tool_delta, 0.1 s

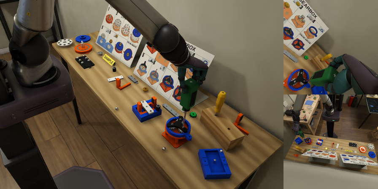R 171 472 610, 12 98 -13, 80 -2 60, 36, tips 14 19 125, 23 70 125, 5 70 125, -10 43 56, -22 42 51. Base. Camera 762, 0 64 77, 100 0 0

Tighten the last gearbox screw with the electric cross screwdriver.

R501500502500500500485t502533491i499485496m500484493r500499500l501499501 B500500500
